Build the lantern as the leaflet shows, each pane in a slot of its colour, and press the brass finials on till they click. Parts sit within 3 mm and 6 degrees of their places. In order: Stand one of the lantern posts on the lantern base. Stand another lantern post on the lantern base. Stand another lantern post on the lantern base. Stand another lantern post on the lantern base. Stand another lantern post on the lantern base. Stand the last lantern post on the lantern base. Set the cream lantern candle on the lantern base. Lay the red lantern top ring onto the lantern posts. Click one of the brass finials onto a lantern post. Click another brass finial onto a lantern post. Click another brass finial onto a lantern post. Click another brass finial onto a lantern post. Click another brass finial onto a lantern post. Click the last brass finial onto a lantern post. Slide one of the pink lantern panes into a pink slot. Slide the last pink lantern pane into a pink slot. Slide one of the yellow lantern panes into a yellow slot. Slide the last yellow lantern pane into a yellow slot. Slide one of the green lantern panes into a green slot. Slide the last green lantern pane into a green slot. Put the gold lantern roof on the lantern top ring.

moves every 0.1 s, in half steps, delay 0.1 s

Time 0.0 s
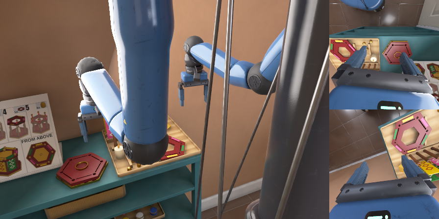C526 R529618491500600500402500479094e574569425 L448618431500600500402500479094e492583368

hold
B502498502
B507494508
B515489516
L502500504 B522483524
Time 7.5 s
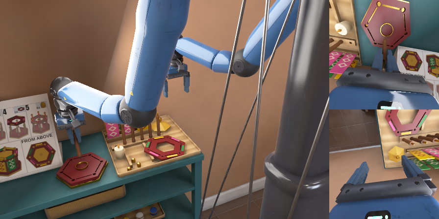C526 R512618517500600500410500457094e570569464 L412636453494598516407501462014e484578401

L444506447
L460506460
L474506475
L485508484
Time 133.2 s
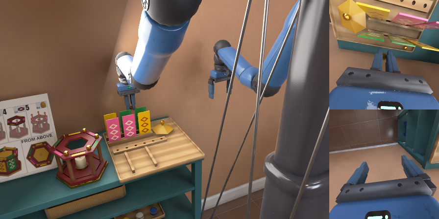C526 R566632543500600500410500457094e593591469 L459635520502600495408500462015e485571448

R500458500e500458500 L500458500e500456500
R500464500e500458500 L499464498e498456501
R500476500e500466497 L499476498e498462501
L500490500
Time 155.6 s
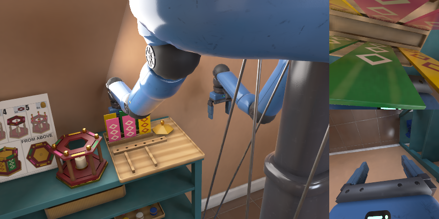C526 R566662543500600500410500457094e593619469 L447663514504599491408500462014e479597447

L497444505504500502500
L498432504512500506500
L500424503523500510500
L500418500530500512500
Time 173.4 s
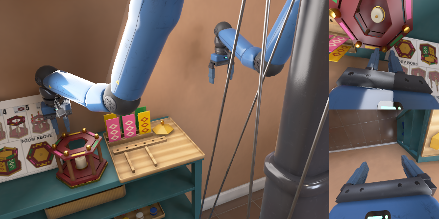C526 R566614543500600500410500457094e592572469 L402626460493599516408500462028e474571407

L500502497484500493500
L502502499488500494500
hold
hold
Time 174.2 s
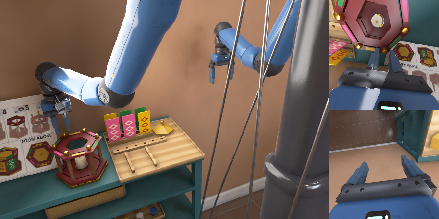C526 R566614543500600500410500457094e593572469 L403626459498600505408500462028e470568411

hold
hold
hold
hold
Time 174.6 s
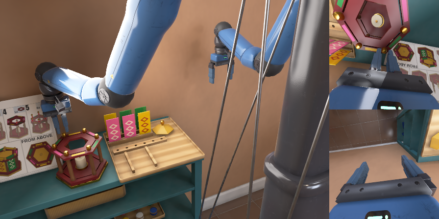C526 R566614543500600500410500457094e593572469 L402626459498600504408500462011e470568411

hold
L500504500
L500512500
L500518500
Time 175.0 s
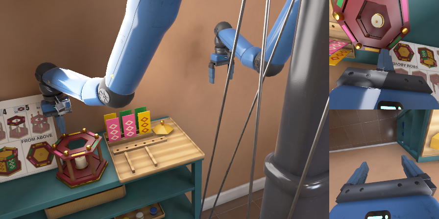C526 R566614543500600500410500457094e593572469 L403627459498600504408500462000e470568411

L500522500
L502530499
L503538497
L502540499
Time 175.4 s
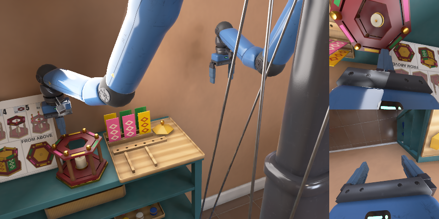C526 R567614543500600500410500457094e593572469 L402628459497600505408499462000e469568412

hold
hold
hold
hold
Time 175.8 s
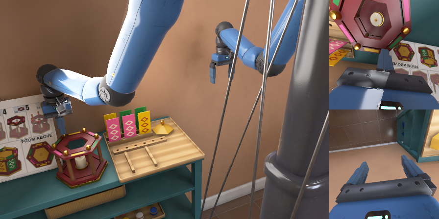C526 R567614543500600500410500457094e593572469 L402628460496600506408499462000e469568412

hold
L505524496
L505504496
L505480503500494497500
L512458511503486500530
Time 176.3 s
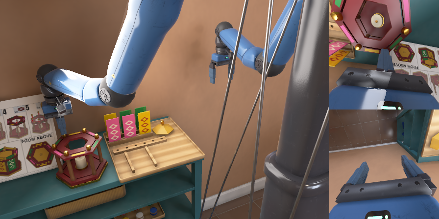C526 R567614543500600500410500457094e593572469 L403628459497600505408499462000e470568411

L522458518505476503500
L532472523508468504500
L534488526508464504500
L533500528508464504500
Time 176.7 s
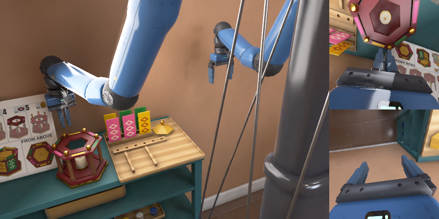C526 R566614543500600500410500457094e592572470 L407621463495600508416500446017e474570411

L530506527507464505500
L527508527507462505500
L529506526508462507500
L533504525506464508500
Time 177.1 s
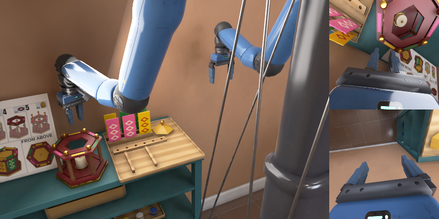C526 R566614543500600500410500457094e593572469 L414621469488599511434500425030e480573410

L533504525506464508500
L531504526505464506500
L530504524503464507500
L530506524503464507500
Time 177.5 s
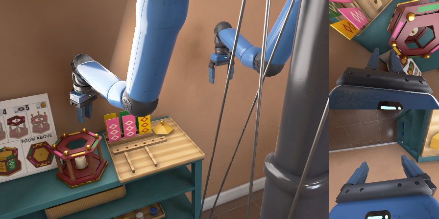C526 R566614543500600500410500457094e592572469 L421622475480597511458501409030e486575410

L530506524505464509500
L530506524503464510500
L530504522502462509500
L530504522502462509500
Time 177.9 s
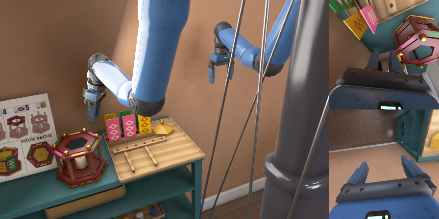C526 R566614543500600500410500457094e592572469 L427624480471595506484502401030e490575411

L530504524502464509500
L532504523501464507500
L530504522499464508500
L529504520499466508500
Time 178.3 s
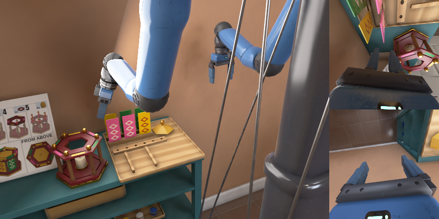C526 R566614543500600500410500457094e593572469 L434625485464593498512502401030e492574416

L524502517499472506500
L519502510498478504500
L513502507498486504500
L509502505500490503500
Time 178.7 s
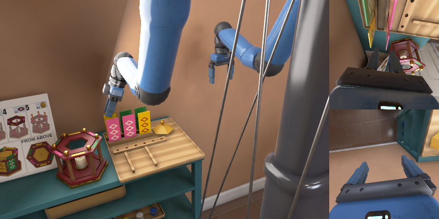C526 R566614543500600500410500457094e592572469 L440625489461591488533502406030e493572422

L505500503
L501502502500498500500
hold
hold
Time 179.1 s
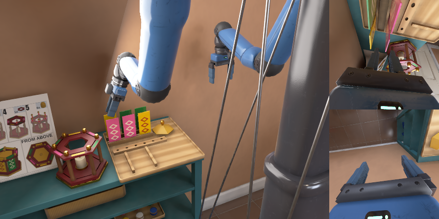C526 R566614543500600500410500457094e593572469 L441626490460591486538502407030e494571424

hold
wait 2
L502510496503500500500
L502520493504500502500
L501524494
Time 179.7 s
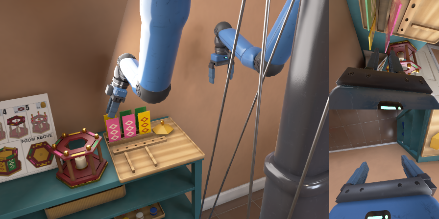C526 R566614543500600500410500457094e593572469 L441628490460591487538504408030e494572423

L500522497
L502516499
L500510500
hold
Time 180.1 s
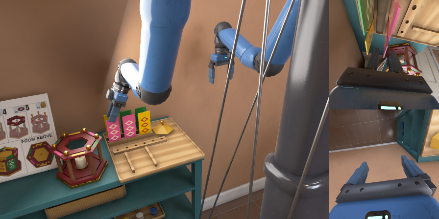C526 R566614543500600500410500457094e593572469 L441632489459590488538504408030e494572422

hold
L500498500500500500470
hold
L500500500
hold
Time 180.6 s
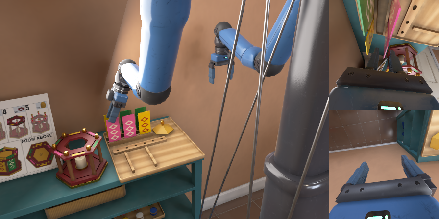C526 R566614543500600500410500457094e593572469 L441632489459590488538504408024e494572422

hold
hold
L502500499
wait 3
L500484500
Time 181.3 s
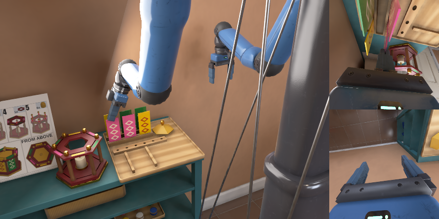C526 R566614543500600500410500457094e593572469 L441632489459590488538504408001e494572422

L499466498
L501446494
L506430488
L510416474
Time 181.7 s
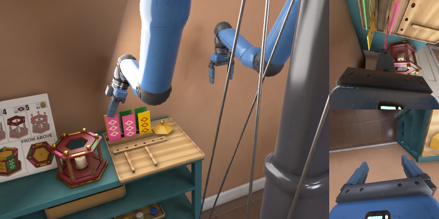C526 R566614543500600500410500457094e593572469 L441627489459590488538504407001e494572421

L513412459500504500500
L505422455500514500500
L493438457498526501500
L483456463497532500500
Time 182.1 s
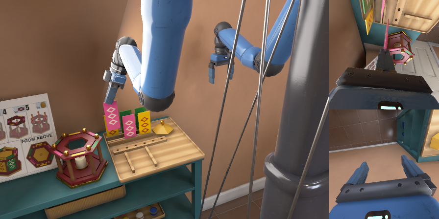C526 R566614543500600500410500457094e593572469 L443608481459591491533505406001e496575415

L479472471497534500500
L478480476497536500500
L477484478497536500500
L478486479498536501500
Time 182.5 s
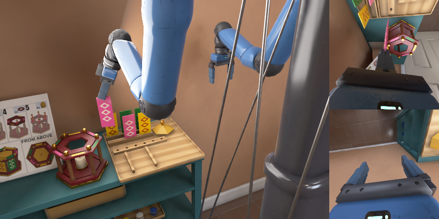C526 R566614543500600500410500457094e593572469 L439600474458591500507504400001e497578408

L480486478498534501500
L478486476498534501500
L478486476498536501500
L478486479498536501500
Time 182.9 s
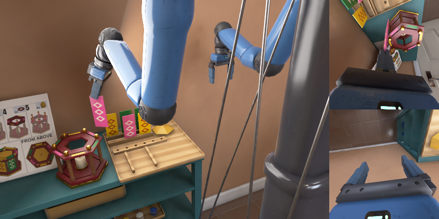C526 R566614543500600500410500457094e593572469 L434597470459591510480502402001e497579403

L478488479497534500500
L480490478497534500500
L481492480498532501500
L485496484498526501500
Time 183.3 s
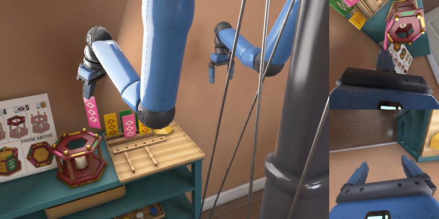C526 R566614543500600500410500457094e593572469 L429595465463591520455501411001e496579400

L490498488498518501500
L492502491498512501500
L496506495500510500500
L497508497
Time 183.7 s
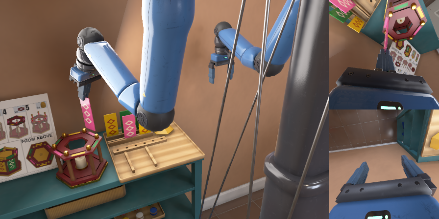C526 R566614543500600500410500457094e593572469 L427594462466591524441500419001e496580398

L499506498
hold
hold
hold
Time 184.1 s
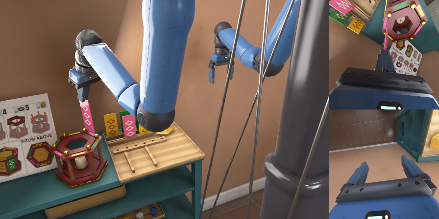C526 R566614543500600500410500457094e593572469 L426596462466591525440500420001e496580397

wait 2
L499504498
L497510500
L497516500
L499518498
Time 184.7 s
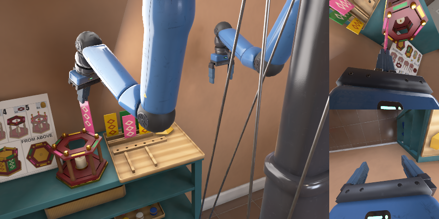C526 R566614543500600500410500457094e593572469 L426597462466591525440500420001e497580397

L502520499
L500520500
L500518500
L502516499
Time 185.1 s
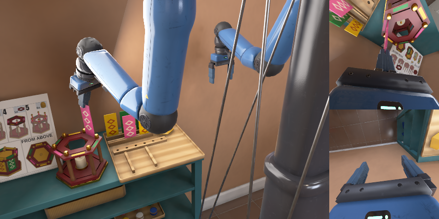C526 R566614543500600500410500457094e593572469 L426602462466591525440500420001e498580396

hold
L500502500
hold
hold
L500510500
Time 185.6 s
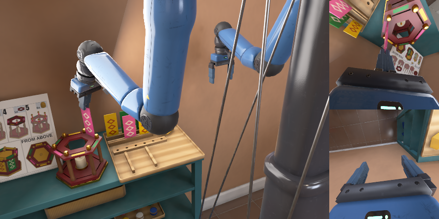C526 R566614543500600500410500457094e593572469 L426603462466591525440500420001e499580395

L500526500
L502544499
L502556499
L502560499
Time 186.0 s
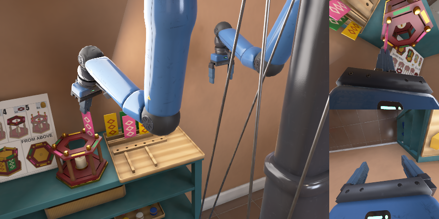C526 R566614543500600500410500457094e593572469 L426609462466591525440500420001e500581394

L502560499
L502556499
L502552499
L500540500
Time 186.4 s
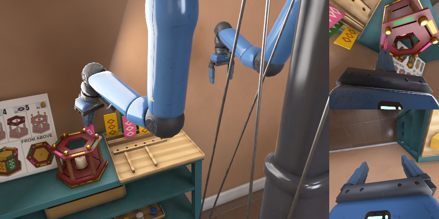C526 R566614543500600500410500457094e593572469 L426622462466591525440500420001e502581391

L500528500
L500520500
L502516499
L500510500
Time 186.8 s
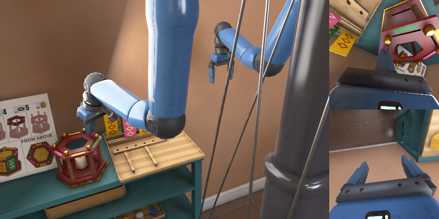C526 R566614543500600500410500457094e593572469 L426630462466591525440500420001e503581391

L500502500
hold
hold
L500502500500500500512
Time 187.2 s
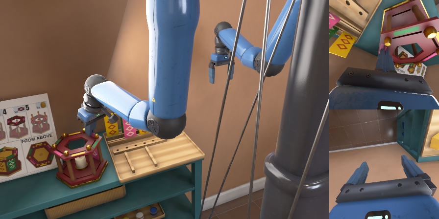C526 R566614543500600500410500457094e593572469 L426631462466591525440500420001e503581391

hold
hold
hold
hold
hold
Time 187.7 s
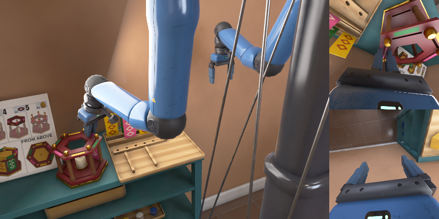C526 R566614543500600500410500457094e593572469 L426631462466591525440500420013e503581391

L500490500
L500474500
L506464508500492500500
L518464522500482500500
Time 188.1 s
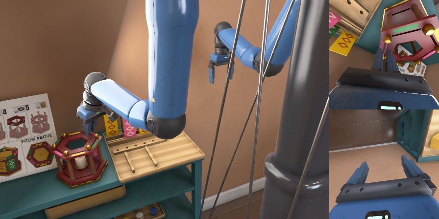C526 R566614543500600500410500457094e592572469 L426628462466591525440500420013e503581391

L528474531500474500516
L533486538500468500500
L536494541502464499500
L537500542502462499500
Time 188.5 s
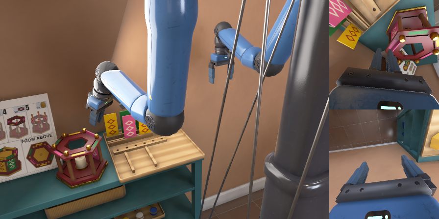C526 R566614543500600500410500457094e593572469 L433623469461590518459500409026e502581394

L537504542502464499500
L537504542502464499500
L537504542502464499500
L538504541500464500500
